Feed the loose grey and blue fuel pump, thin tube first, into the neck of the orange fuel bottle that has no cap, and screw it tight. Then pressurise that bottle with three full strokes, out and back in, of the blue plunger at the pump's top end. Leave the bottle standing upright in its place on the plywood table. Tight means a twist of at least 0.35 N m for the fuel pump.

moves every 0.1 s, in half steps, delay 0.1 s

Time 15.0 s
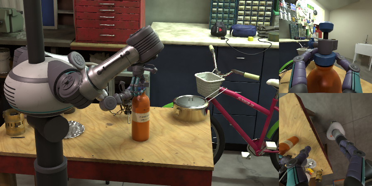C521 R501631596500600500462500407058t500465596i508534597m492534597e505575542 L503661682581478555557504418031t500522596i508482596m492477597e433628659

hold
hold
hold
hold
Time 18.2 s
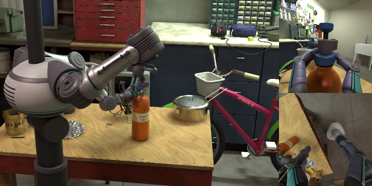C521 R501631596500600500462500407058t500465596i508534597m492534597e505575542 L503661682581478555557504418031t500522596i508482596m492477597e433628659

hold
hold
L499502498
L499500498t500478493i500514496m500523492
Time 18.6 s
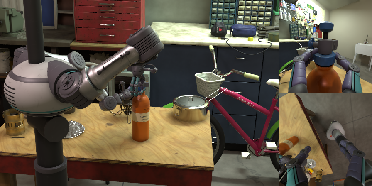C521 R501631596500600500462500407058t500465596i508534597m492534597e505575542 L503661682581478555557504418031t500522596i508482596m492477597e433628659

Lt500492498i500505499m500508498
Lt500501500i500499500m500500501
L497498500m500499500
L496496498
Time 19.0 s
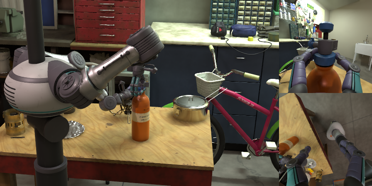C521 R501631596500600500462500407058t500465596i508534597m492534597e505575542 L503661682581479555557504418033t500523596i508481596m492475597e433627659

L494496500
L494496500t500502500i500498500m500499500
L496498498t500506500i500491500m500495500
Lt500509500i500488500m500492500
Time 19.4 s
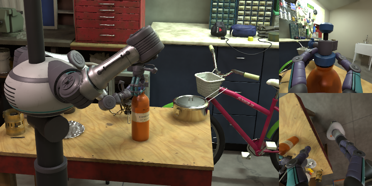C521 R501631596500600500462500407058t500465596i508534597m492534597e505575542 L502661682581479555557503418036t500525596i508480596m492474597e433627660

Li500491500m500495500
Lt500503500m500498500
Lm500501500
Lt500499500
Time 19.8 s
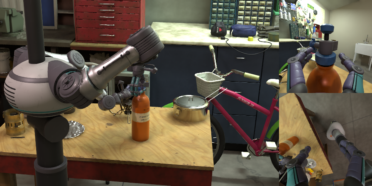C521 R501631596500600500462500407058t500465596i508534597m492534597e505575542 L502661682581479555557503418052t500533596i508470597m492468597e432627660

hold
hold
hold
hold
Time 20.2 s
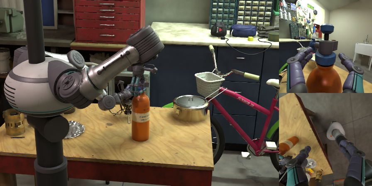C521 R501631596500600500462500407058t500465596i508534597m492534597e505575542 L502661682581479555557503418051t500532596i508470597m492469597e432627660

hold
hold
hold
hold
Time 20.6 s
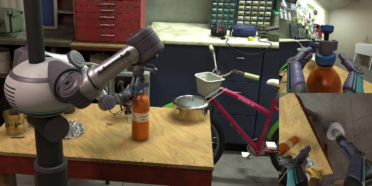C521 R501631596500600500462500407058t500465596i508534597m492534597e505575542 L502661682581479555557503418051t500532596i508470597m492469597e432627660

hold
hold
hold
hold
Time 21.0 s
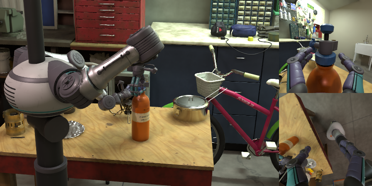C521 R501631596500600500462500407058t500465596i508534597m492534597e505575542 L502661682581479555557503418051t500532596i508470597m492469597e432627660

hold
hold
hold
hold
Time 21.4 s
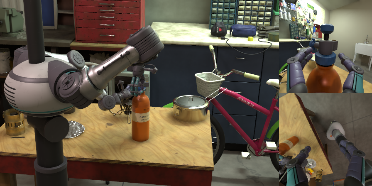C521 R501631596500600500462500407058t500465596i508534597m492534597e505575542 L502661682581479555557503418051t500532596i508470597m492469597e432627660

hold
hold
hold
hold
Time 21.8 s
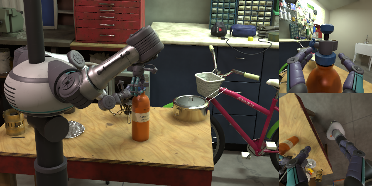C521 R501631596500600500462500407058t500465596i508534597m492534597e505575542 L502661682581479555557503418051t500532596i508470597m492469597e432627660

hold
hold
hold
hold
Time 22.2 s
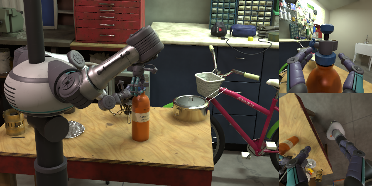C521 R501631596500600500462500407058t500465596i508534597m492534597e505575542 L502661682581479555557503418051t500532596i508470597m492469597e432627660

hold
hold
hold
hold
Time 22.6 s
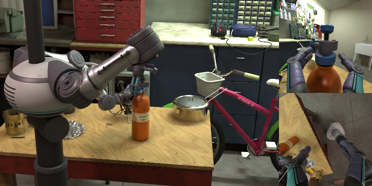C521 R501631596500600500462500407058t500465596i508534597m492534597e505575542 L502661682581479555557503418051t500532596i508470597m492469597e432627660

hold
hold
hold
hold
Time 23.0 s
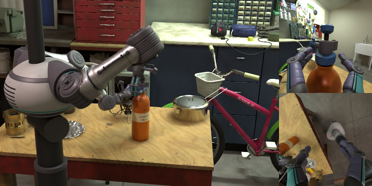C521 R501631596500600500462500407058t500465596i508534597m492534597e505575542 L502661682581479555557503418051t500532596i508470597m492469597e432627660

hold
hold
hold
hold
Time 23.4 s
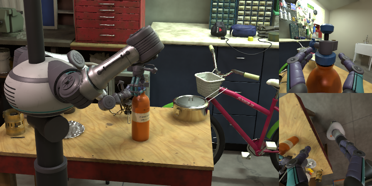C521 R501631596500600500462500407058t500465596i508534597m492534597e505575542 L502661682581479555557503418051t500532596i508470597m492469597e432627660

hold
hold
hold
hold
